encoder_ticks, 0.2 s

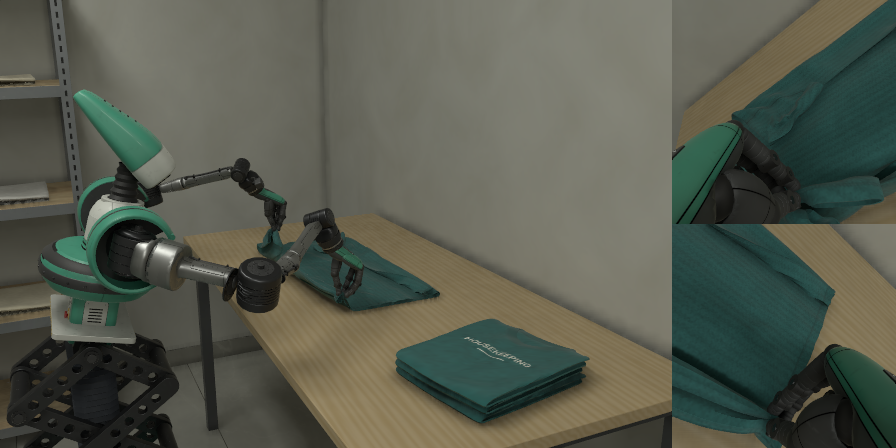R joints 87 38 -67 92 -124 84 -131, 620 -136 54, -17 1 -99, 99 0 -17, 0, tips 16 36 124, 21 52 126, 7 51 125, -13 47 121, -28 49 109. L joints 91 71 -64 109 65 -76 43, 580 317 128, 1 0 -100, -99 -10 -1, 0, tips 15 -40 125, 21 -52 126, 5 -49 126, -12 -47 121, -27 -49 110. Torso joints 153. Base. Camera -59 -1741 707, 37 89 -26, 92 -39 -2
3039,2478,1289,3093,638,3008,555,0,16,36,124,21,52,126,7,51,125,-13,47,121,-28,49,109,3082,2854,1317,3285,2785,1183,2536,0,15,-40,125,21,-52,126,5,-49,126,-12,-47,121,-27,-49,110,153,0,0,2048

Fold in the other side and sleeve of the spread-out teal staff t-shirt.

3049,2457,1289,3052,652,3016,534,0,21,76,102,19,27,113,5,39,119,-13,47,121,-28,48,109,3089,2801,1320,3206,2787,1189,2483,0,21,-80,101,19,-28,114,5,-35,119,-12,-47,121,-27,-49,110,153,0,0,2048
